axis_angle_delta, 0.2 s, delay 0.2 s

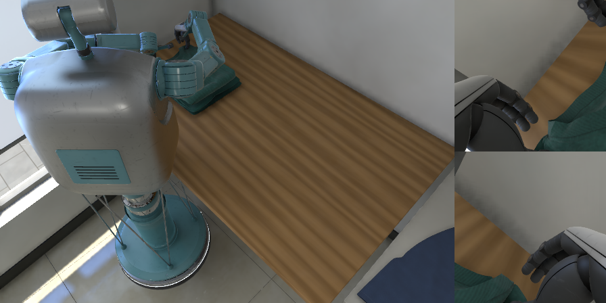R 684 -129 859, 9 8 -99, 75 65 12, 37, tips 15 21 124, 21 73 125, 4 73 125. L 545 0 855, 3 2 -100, -84 -55 -4, 37, tips 15 -21 124, 21 -73 125, 4 -72 125. Base. Camera -694 -447 1888, 59 7 -80, 4 -100 -6

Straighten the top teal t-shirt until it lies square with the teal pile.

right position: 0.6 0.2 0.8; rotation: 0.73 -0.68 -0.05 1.2; thumb: 0.0 0.0 0.0; index: 0.0 0.0 0.0; middle: 0.0 0.0 0.0
left position: 0.3 0.5 0.9; rotation: 0.65 -0.76 -0.04 0.6; gripper: 3.7; thumb: 0.0 0.0 0.0; index: 0.0 0.0 0.0; middle: 0.0 0.0 0.0
